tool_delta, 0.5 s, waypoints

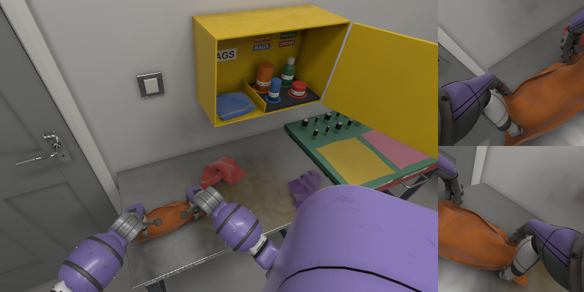R -84 808 473, -7 100 -1, -38 -2 92, 71, tips 15 9 126, 21 91 127, 4 100 125, -13 95 121. L -256 808 405, 6 100 3, 38 1 -92, 74, tips 15 -5 126, 21 -89 127, 4 -99 125, -12 -94 122. Base. Camera 824, 1 70 71, 100 -2 0

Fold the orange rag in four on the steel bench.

R500507503501500500501t500497499i500499499m500496500r500493500 L499492503500500500503t500503500i500499500m500501500r500504500
